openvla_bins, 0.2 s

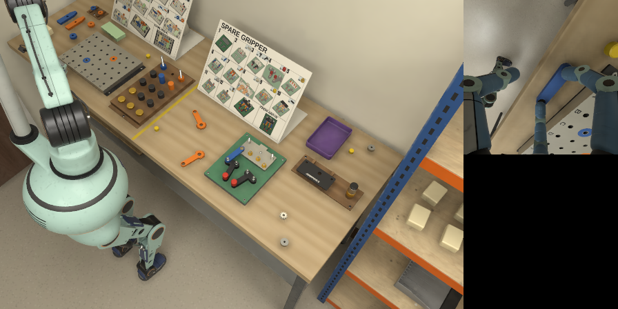R -745 -341 1787, 0 56 83, 63 -64 43, 66, tips 0 -41 143, 36 20 144, -36 20 144. Base. Camera 1322, 0 -55 -83

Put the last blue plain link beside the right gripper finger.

129 127 128 128 128 128 99 128 133 124 122 125 121 134 125 121 128 128 128
